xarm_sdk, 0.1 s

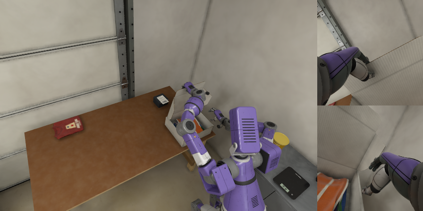R 577 -211 201, 61 6 -79, 79 -18 59, 64, tips 15 7 124, 21 86 125, 4 86 125, -12 86 122. L 727 1 441, 55 -10 -83, -83 -8 -55, 0, tips 16 -37 124, 21 -52 124, 4 -50 125, -12 -51 121. Base. Camera -205 756 1390, 62 -35 -70, -42 -91 8
right.set_servo_cartesian([577.3, -211.1, 200.7, 143.1, -8.9, 83.9])
right.set_gripper_position(568)
right.move_thumb(14.6, 6.9, 124.4)
right.move_index(20.8, 85.7, 125.2)
right.move_middle(4.2, 86.3, 125.5)
right.move_ring(-12.3, 86.4, 122.0)
left.set_servo_cartesian([726.7, 0.8, 441.0, -146.4, -7.2, -89.1])
left.set_gripper_position(0)
left.move_thumb(15.5, -37.0, 123.9)
left.move_index(20.7, -51.8, 124.4)
left.move_middle(4.2, -50.5, 125.3)
left.move_ring(-12.2, -51.3, 121.2)
base.move(0.0, 0.0, 0.0)

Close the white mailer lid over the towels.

right.set_servo_cartesian([577.1, -211.1, 200.7, 143.1, -8.9, 83.9])
right.set_gripper_position(570)
right.move_thumb(14.7, 6.9, 124.4)
right.move_index(21.5, 85.5, 125.4)
right.move_middle(4.2, 86.5, 125.5)
right.move_ring(-12.3, 86.6, 122.1)
left.set_servo_cartesian([724.7, 0.7, 442.2, -145.3, -7.1, -88.8])
left.move_thumb(16.5, -49.7, 119.4)
left.move_index(20.1, -45.3, 121.7)
left.move_middle(4.7, -44.8, 122.4)
left.move_ring(-11.8, -48.7, 119.8)
base.move(0.1, 0.0, 0.0)
